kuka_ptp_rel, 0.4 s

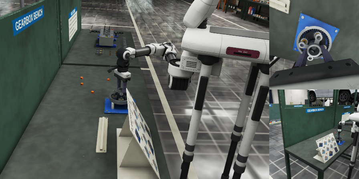R joints 74 100 -78 133 -74 91 6, 580 -35 121, 0 0 -100, 80 -60 0, 45. Torso joints 633. Base. Camera 136 1379 786, 23 -89 -41, -96 -28 7

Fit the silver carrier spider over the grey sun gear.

PTP_REL {A1 0.08, A2 -0.23, A3 -0.48, A4 0.22, A5 -0.49, A6 -0.25, A7 0.03}
GRIP(37.9)
